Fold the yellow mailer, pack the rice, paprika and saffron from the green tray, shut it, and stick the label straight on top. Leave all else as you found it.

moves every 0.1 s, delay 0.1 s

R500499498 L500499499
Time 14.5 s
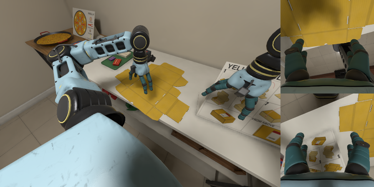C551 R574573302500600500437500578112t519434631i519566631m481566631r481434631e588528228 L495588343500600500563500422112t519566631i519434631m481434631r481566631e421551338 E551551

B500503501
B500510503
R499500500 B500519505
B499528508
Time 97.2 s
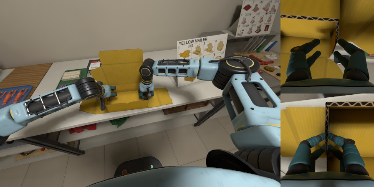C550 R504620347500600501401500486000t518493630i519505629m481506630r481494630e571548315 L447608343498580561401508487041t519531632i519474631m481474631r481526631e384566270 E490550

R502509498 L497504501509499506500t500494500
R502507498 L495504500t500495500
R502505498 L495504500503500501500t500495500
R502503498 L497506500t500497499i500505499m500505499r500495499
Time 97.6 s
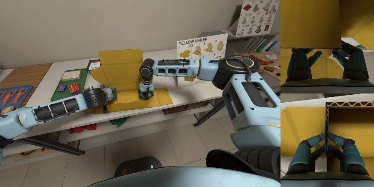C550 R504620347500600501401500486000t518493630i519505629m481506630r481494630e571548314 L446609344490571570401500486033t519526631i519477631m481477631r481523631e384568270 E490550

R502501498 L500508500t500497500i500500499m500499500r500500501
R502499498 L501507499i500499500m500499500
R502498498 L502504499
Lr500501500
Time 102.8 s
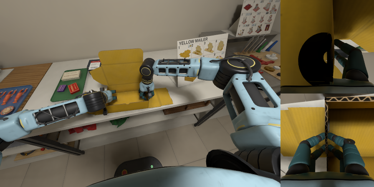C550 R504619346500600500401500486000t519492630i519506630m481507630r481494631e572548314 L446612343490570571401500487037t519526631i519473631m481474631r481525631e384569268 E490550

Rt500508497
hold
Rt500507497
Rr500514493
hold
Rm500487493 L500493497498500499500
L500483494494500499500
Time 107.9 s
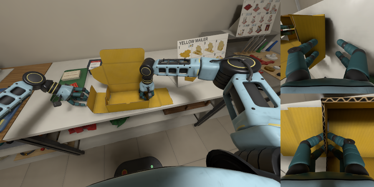C550 R504619346500600500401500486000t519492630i519506630m481507631r481493631e572548314 L417609333568573510428568490047t519532631i519469631m481469631r481532631e374567251 E490550

L517493502502500486500m500498501
hold
Lm500498501
Li500497500
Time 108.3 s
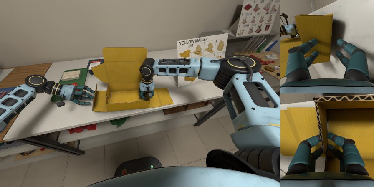C550 R504619346500600500401500486000t519492630i519506630m481507631r481493631e572548314 L423607334580559511442581491047t519532631i519469631m481469631r481532631e375570252 E490550

hold
Lm500498500
Ri501489495m501487494r501514494
R501499499 Lm500497500
hold
R501498499 Li500499500
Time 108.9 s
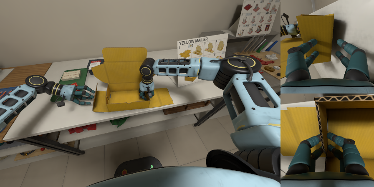C550 R504619346500600500401500486000t519492630i519506630m481507631r481493632e572548314 L423607334580559511442581491048t519532631i519467631m481468631r481532631e375570252 E490550

R501497500
hold
Li500500501
Rt499507497i501489495m501487494r501514493 Li500501500
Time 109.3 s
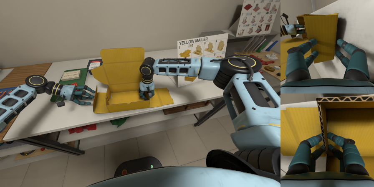C550 R504618346500600500401500486000t519492630i519506630m481507631r481493632e572547313 L423607334580559511442581491049t519532631i519467631m481467631r481532631e375570251 E490550

Lm500499500
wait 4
L502500499
Lm500499500
hold
hold
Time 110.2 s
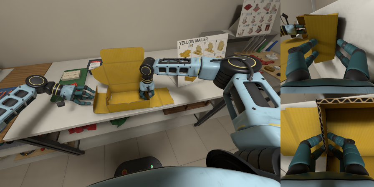C550 R504618346501600500401500486000t518492630i519506630m481507631r481493632e572547314 L423607334580559511442581491047t519532631i519468631m481468631r481532631e375570251 E490550

L497494496500499502500
L493489494500499504500
L491483494499499507500
R501499498 L492481496499499509500
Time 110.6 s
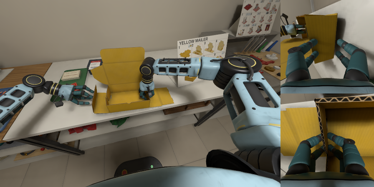C550 R504618346500600500401500486000t518492630i519506630m481507631r481493632e572547313 L422605333578561512440579491047t519532631i519468631m481468631r481532631e374569250 E490550

R501500499 L496486498499500508500
R501502499
R501504499
R500505499 L500499499500500500500m500499501
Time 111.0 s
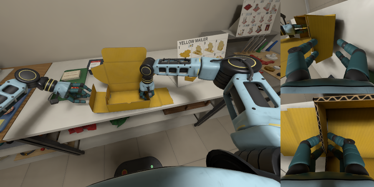C550 R504618346500600500401500486000t518492630i519506630m481507631r481493632e572547314 L420601333573567511434574490047t519532631i519468631m481468631r481532631e373566250 E490550

R500505499
R501506499 L501499499
Lm500498500
hold
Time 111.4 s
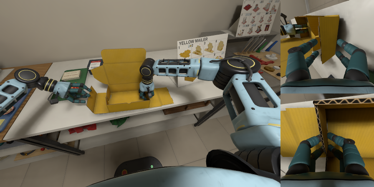C550 R504619346500600500401500486000t518492630i519506630m481507631r481494631e572548314 L420601333573567512434574490047t519532631i519468631m481468632r481532631e373566250 E490550

Lm500500499
hold
Lm500501500
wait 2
Lr500500501
hold
L501499501
Lt500500501
hold
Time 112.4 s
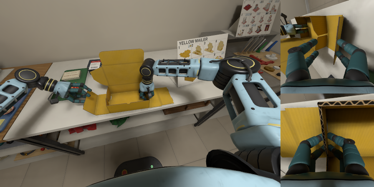C550 R504619346500600500401500486000t518492630i519506630m481507631r481494631e572548314 L420601333573567511434574490047t519532631i519468631m481468631r481532632e373566250 E490550

hold
Rt501509495i500487493m500483491r500517491 L503504500499500504500t500495500i500505500m500505500r500494499
Rt501516491i500477486m500474483r500527483 L505508500499500508500
Rt501520488i500471480m500468477r500533477 L506511500498500511500t500499500i500505500m500505500
L506512500498500512500i500505500m500505500r500495500
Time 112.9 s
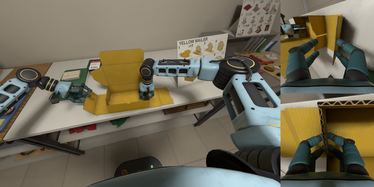C550 R504619346500600500401500486000t518492630i519506630m481507630r481494631e572548314 L420602333571570511431572489042t519529631i519471631m481471631r481529631e373566251 E490550

Rr500533477 L507512500498500512500i500505500m500505500r500501500
L507512499498500511500i500505500m500505500r500501500
L506511500499500510500i500505500m500506500
L505511500499500509500i500505500m500505500
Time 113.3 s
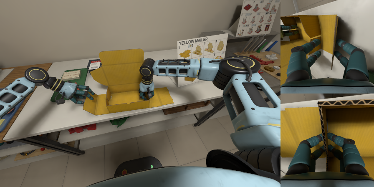C550 R504619346500600500401500486000t519493630i519506630m481507630r481494631e572548314 L422607333560580509421560488037t519530631i519477631m481477631r481528631e374566253 E490550

L503510500499500507500i500505500m500505500
L503509499499500505500i500505500m500505500
L502509499499500504500i500505500m500505500
L502509500500500504500i500505500m500505500
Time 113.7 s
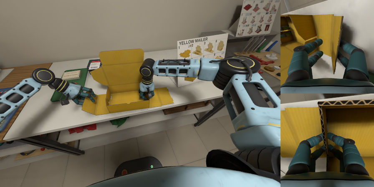C550 R504619346500600500401500486000t519493630i519506630m481507630r481494631e572548314 L423610333554584508417554487032t519530631i519482631m481482631r481529631e375566254 E490550

L502509500500500504500i500505500m500505500
L502509500500500504500i500505500m500505500
L502509500499500504500i500505500m500505500
L502508500499500504500i500505500m500505500e502498505
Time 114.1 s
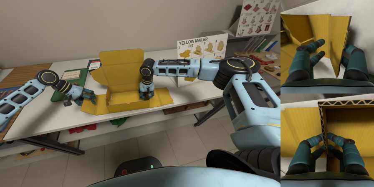C550 R504619346500600500401500486000t519493630i519506630m481507630r481494631e572548314 L423614333550586508415550487027t519530631i519487631m481487631r481529631e375567255 E490550

L502508500499500504500i500505500m500505500
L502508500500500504500i500505500m500505500
L502506499t500495499i500505498m500506498r500494499
L502503499500500503500t500485496i500517490m500517490r500480494
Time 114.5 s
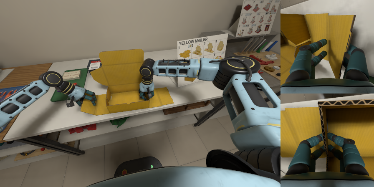C550 R504620346500600500401500486000t519493630i519506630m481507630r481494631e572548314 L423617333546589507413546486021t519530631i519493631m481493631r481529631e376567256 E490550

L503498499499500508500t500495500i500502500m500502500r500495500
L505495500497500514500t500496501m500498502r500498501
L507493501497500519500t500499502i500492504m500492504r500505502
L508492501496500521500t500496500i500494502
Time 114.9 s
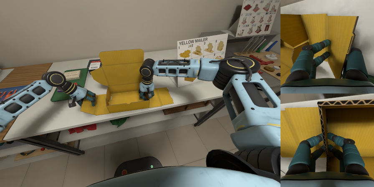C550 R504620346500600500401500486000t519493630i519506630m481507630r481494631e572548314 L424617333539592506409539486007t519522631i519499629m481499629r481521630e377566258 E490550

L508491501497500522500t500499499i500499500m500500501r500499500
L508491501497500522500t500491496i500514493m500515493r500485495
L509490501497500522500t500483493i500526485m500526484r500472489
L510489502497500522500t500478490i500530478m500530477r500467483
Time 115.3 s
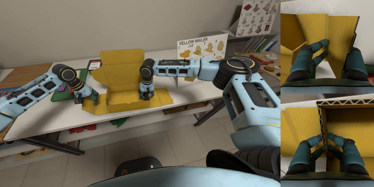C550 R504620346500600500401500486000t519493630i519506630m481506630r481494631e572548314 L426615334515599502402515485006t519520630i519497630m481498630r481520630e380564266 E490550

L511488502497500521500i500523483m500525481r500472486
L512488502497500520500t500482492m500523482r500472485
L512487502497500517500
L513486502498500513500
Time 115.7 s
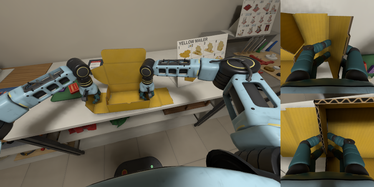C550 R504619346500600500401500486000t519493630i519505630m481506630r481494631e572548314 L428611334488599498402487485000t519516629i519503627m481503628r481516629e389561276 E490550

Rt500519490r500533476 L514485501499500508500e516487517
L514486501499500504500e512487512
L511490501e508490508
hold
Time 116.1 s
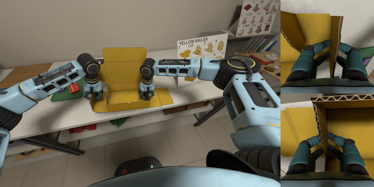C550 R504619346500600500401500486000t519493630i519505629m481506630r481494631e572548314 L432606335478597497404477485000t519516629i519503627m481503628r481516629e393557281 E490550

hold
hold
hold
L508499501501500497500
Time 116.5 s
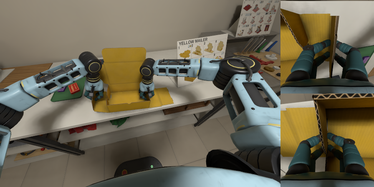C550 R504619346500600500401500486000t519493630i519505629m481506630r481494631e572548314 L432606335477597496404477485000t519516629i519503628m481503628r481516629e393557281 E490550

L513498502501500494500
L516496502501500493500i500523482r500473486
L516494502501500493500
L515493501
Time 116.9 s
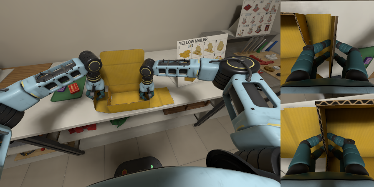C550 R504620346500600500401501486000t519493630i519505629m481506630r481494631e572548314 L435605335482598497403481484000t519516629i519503628m481502628r481515629e393557281 E490550

L515493502
L516492502t500483493i500524481m500525480
L516492502500501498500
L515492501500501497500e506493505
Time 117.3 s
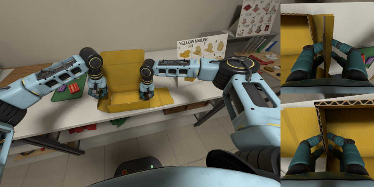C550 R504620346501600500401501486000t518493630i519505629m481506630r481494631e572548314 L439602336485599498402485484000t519515628i519502628m481502629r481515629e395556283 E490550

L515493501e505491504
L515493502500500496500e505490504
L515494502501500496500e505492504
L511496501i500525480r500474487
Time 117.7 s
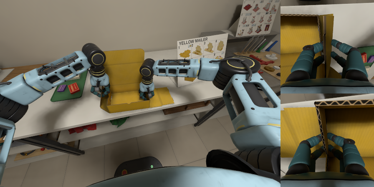C550 R504619346501600500401501486000t518493630i519505629m481506630r481494631e572548314 L444598337487599498402487485000t519515628i519502628m481502629r481515629e397553284 E490550

hold
hold
Ri501472481r501534475
hold
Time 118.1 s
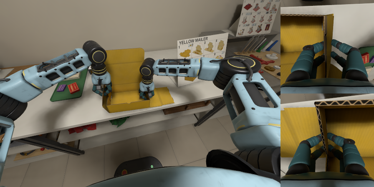C550 R504619346500600500401501486000t518493630i519505629m481506630r481494631e572548314 L447597337489599498402489484000t519515628i519502628m481502629r481515629e398551285 E490550

hold
L501499500500500497500t500492497i500514491m500514491r500486495
L502499500501500494500t500501500i500501500m500501500r500499500
L503498500501500492500t500502500i500498500m500498500r500502500
L503498500501500492500t500504500i500496500m500496500r500504500
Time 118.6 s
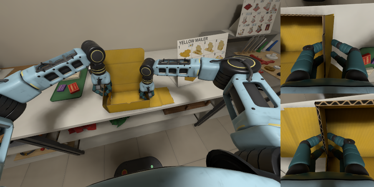C550 R504619346500600500401500486000t518493630i519505629m481506630r481494631e572548314 L447597337493600499401493484000t519517629i519501629m481501630r481516629e397551284 E490550

L503499500501500492500t500511501i500482500m500483500r500511500
L503499500502500492500t500527501i500462500m500463500r500527501
L503499500502500492500t500528502i500462502m500463502r500535500
L503499500501500492500t500519501m500472501r500532499
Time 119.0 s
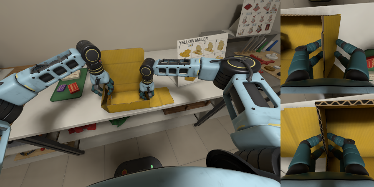C550 R504619346500600500401500486000t518493630i519505629m481506630r481494631e572548314 L448596337504600501401504484052t518540631i519472631m481473631r481539631e394553282 E490550

L503498500501500492500t500505500r500523497
L503498500501500492500r500501500
L503498500501500493500t500497500r500488501
L503498500501500493500m500498500r500484502
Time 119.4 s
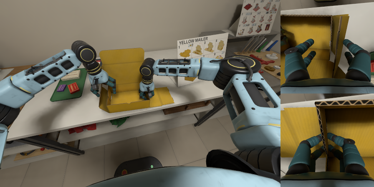C550 R504619346500600500401500486000t518493630i519505629m481506630r481494631e572548314 L449596337512599502402512484071t518546631i519459631m481459631r481556629e393554281 E490550

L503498500501500493500t500498501
L503498500501500493500
L503498500502500493500t500495501i500506500m500506500r500495501
L504498500502500492500t500493500i500510500m500510500r500491501
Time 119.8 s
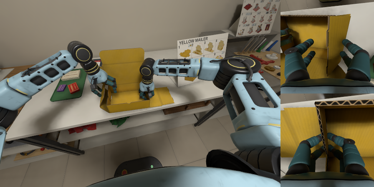C550 R504619346500600500401500486000t518493630i519505629m481506630r481494631e572548314 L450595338519598503403520485070t518545631i519459631m481458631r481544631e391555279 E490550

L503498500501500492500m500510499r500492500
L503497500501500492500t500494499i500509499m500509499r500492499
L502497500501500492500t500493499i500508499m500508499r500491499
Ri501473482m501469478 L503496500501500492500t500493499i500507499m500507499
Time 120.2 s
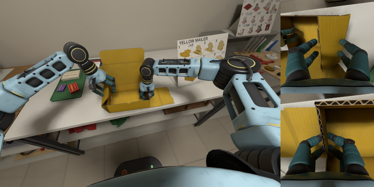C550 R504619346500600500401501486000t518493630i519505629m481506630r481494631e572548314 L452594338528596505405529485053t518538631i519469631m481469631r481537631e389557278 E490550

L503497499501500492500m500504500
L503496500502500492500t500504501i500491501m500491501r500503501
L503497500502500492500t500506501i500488501m500489501r500505500
L502497500501500491500t500506501i500488501m500489501r500505500
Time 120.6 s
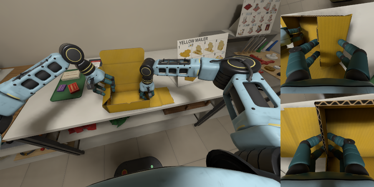C550 R504619346500600500401501486000t518493630i519505629m481506630r481494631e572548314 L453593338537593506408537486049t518535631i519470631m481470631r481535631e387558276 E490550

L500496499502500487500t500504500m500493500r500503500
L497496499503500483500i500496500r500502500
L494495498504500479500t500502500m500497500r500502500
L493495498504500477500i500498500e485513476
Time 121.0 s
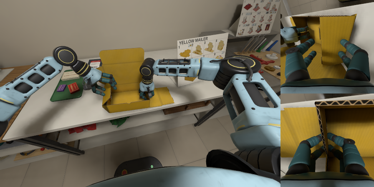C550 R504619346500600500401500486000t518493630i519505629m481506630r481494631e572548314 L452591338554584509417554487063t518540631i519461631m481461631r481540631e383562270 E490550

L492496498504500476500e487513477
L491497498504500475500
L491498499504500475500t500501500i500498500m500498500r500502500
L491499499504500476500
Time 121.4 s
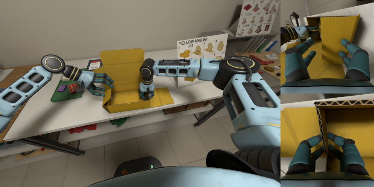C550 R504620346500600500401501486000t518493630i519505629m481506630r481494631e572548314 L450590337573568511433573490065t518541631i519460631m481460631r481540631e380566264 E490550

L494500499503500483500
hold
hold
Lt500502500
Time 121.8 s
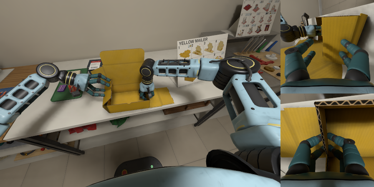C550 R504620346501600500401501486000t518493630i519505629m481506630r481494631e572548314 L448589337584553513447585492066t519541631i519458631m481458631r481542631e378571258 E490550

hold
hold
L499504500500500498500t500488500i500512500m500511500r500488500
L498508499500500496500
Rt500519490i501473482m501469478r501534474 L496511499501500495500t500488500i500512500m500511500r500488500
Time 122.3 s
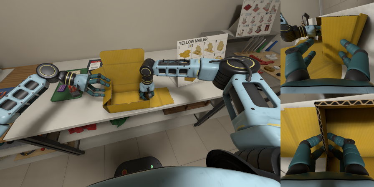C550 R504620346501600500401501486000t518493630i519505629m481506630r481494631e572548314 L448590337585552513449586492052t519533631i519465631m481465632r481535631e378572258 E490550

L496511499501500495500i500505500m500505500r500495500
L497511499501500496500t500496500i500505500m500506500r500495500
L498512499t500496499i500507498m500507498r500495499
L499513499t500488496i500521494m500521494r500482495
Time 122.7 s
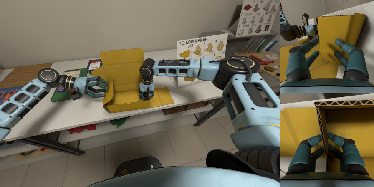C550 R504620346500600500401501486000t518493630i519505629m481507630r481494631e572548314 L446593337587547514453588493038t519525631i519471631m481471632r481526630e378573256 E490550

L499513499t500484495i500528490m500528490r500475491
L500512499t500493498i500517495m500517495r500485496
L500511499499500502500t500512504i500488504m500488504r500513504
L500510499t500519505
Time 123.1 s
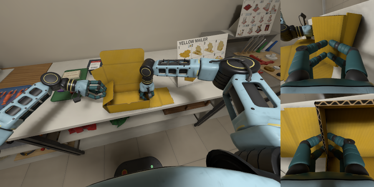C550 R504620346501600500401501486000t518493630i519505629m481507630r481494631e572548314 L446597337587547514454588493000t519510626i519494625m481493625r481507625e378575255 E490550

L500510500499500503500t500522506
R501500500500500500500 L501499500500500500500t500521505i500491502r500514504
R500500500 Lt500521504r500514503
Lt500520503m500499500r500513502
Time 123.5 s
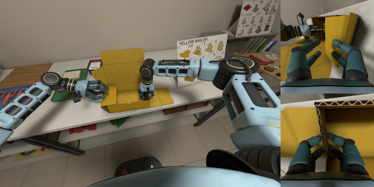C550 R504620346501600501401501486000t518493630i519505629m481507630r481494631e572548314 L445597337586549513452587492030t519521630i519475631m481475631r481521630e378575256 E490550

Lt500518502r500511501
hold
L502506500
R500502499 L502512500r500508501
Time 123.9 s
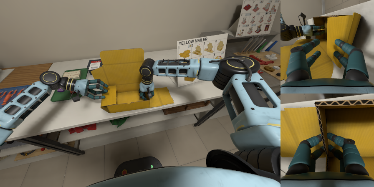C550 R504620346501600501401501486000t518493630i519505629m481507630r481494631e572548314 L445596337587548513453588492036t519526631i519474631m481474631r481526631e378575256 E490550

R500504499499500501500 L502517500500500503500t500515501
L504518500499500508500
L506516501499500514500r500511502
L508514501499498518500t500521503r500514503
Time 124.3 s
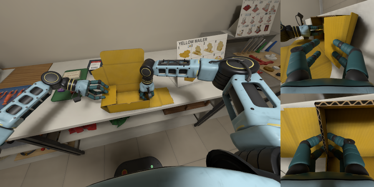C550 R504620347500600500401500486000t518493630i519505629m481507630r481494631e572549315 L445598338583555513446584492030t519520629i519474631m481474631r481520629e378574258 E490550

L509513502501496521500t500523503r500516503
L509513502503494522500t500525503r500517503
L509514503504493522500t500526503r500519503
L509515503505492522500t499528503r500520503
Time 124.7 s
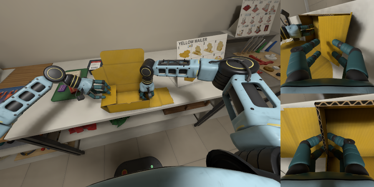C550 R504620347500600500401500486000t518493630i519505629m481507630r481494631e572549315 L446599338566573518427568490029t519519629i519474631m481474631r481521630e378569261 E490550

L509516504507492521500t499530504r500520503
L509517505509492521500t499531504r500520503
L508520506510492520500t498532504r500519502e503496507
L507522507511492520500t498534503e505497509
